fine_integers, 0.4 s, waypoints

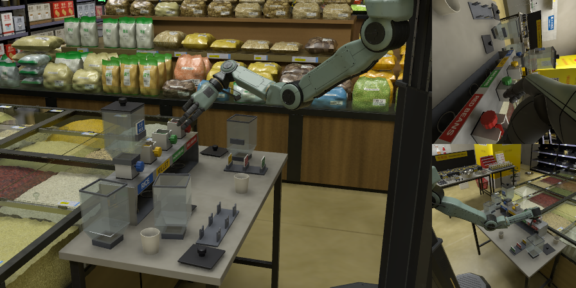R 573 -563 930, 56 -38 -74, 56 83 0, 115, tips 19 -13 147, 30 124 150, 8 124 150, -13 48 80. Base. Camera 1031 1436 1512, -26 -91 -32, -96 28 -1
57317,-56338,92978,7107,23180,-2747,11520,1923,-1292,14749,3011,12425,14953,789,12357,15020,-1334,4817,7983,0,0,0

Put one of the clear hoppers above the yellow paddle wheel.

54892,-56756,93773,9228,22915,-3281,11520,1929,-1313,14753,3051,12568,14958,838,12578,14971,-1336,4817,7995,-3,0,-2
